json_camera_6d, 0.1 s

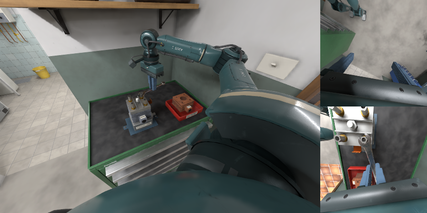R -37 -100 543, 0 74 67, -67 -50 55, 12. L -521 244 7, 0 74 67, -70 48 -53, 110. Base. Head -46 42. Camera 460, 0 -74 -67
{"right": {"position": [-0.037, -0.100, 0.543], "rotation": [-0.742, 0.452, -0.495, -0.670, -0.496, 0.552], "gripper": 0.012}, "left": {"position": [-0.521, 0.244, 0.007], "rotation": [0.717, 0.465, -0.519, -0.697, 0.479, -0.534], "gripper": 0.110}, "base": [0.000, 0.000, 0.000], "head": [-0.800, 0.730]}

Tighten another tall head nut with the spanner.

{"right": {"position": [-0.023, -0.087, 0.527], "rotation": [-0.856, 0.344, -0.386, -0.517, -0.543, 0.662], "gripper": 0.000}, "left": {"position": [-0.519, 0.245, 0.004], "rotation": [0.717, 0.468, -0.517, -0.697, 0.479, -0.534], "gripper": 0.110}, "base": [0.000, 0.000, 0.000], "head": [-0.798, 0.730]}
